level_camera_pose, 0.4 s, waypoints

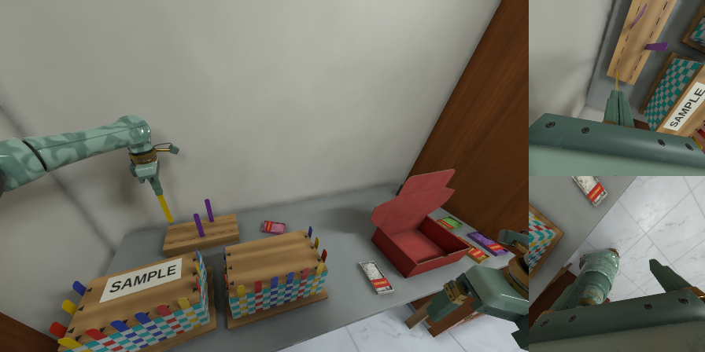R 357 372 109, 0 100 0, 95 0 -30, 110. L -363 375 478, 0 100 0, 40 0 -92, 0. Base. Camera 1409, 0 55 84, 100 0 0
R589593277500600500595500470110 L409594369500600500540500408000 B500500500

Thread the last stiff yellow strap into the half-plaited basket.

L419577362500600500565500424000
